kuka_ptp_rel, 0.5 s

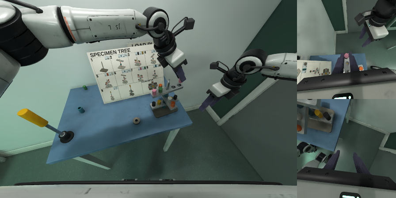R joints 113 60 -122 109 -85 70 19, 450 -302 892, 8 4 -100, 44 -90 1, 56. L joints 105 6 -98 77 -72 53 -1, 523 -153 1020, 18 -53 -83, -94 -35 2, 19. Torso joints 343. Base. Head 0 50. Camera 147 0 1307, 64 0 -76, 0 -100 0

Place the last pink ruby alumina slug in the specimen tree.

L: PTP_REL {A1 -1.76, A2 -0.91, A3 -0.76, A4 -1.07, A5 -0.90, A6 -1.23, A7 -0.91}
L: GRIP(12.6)
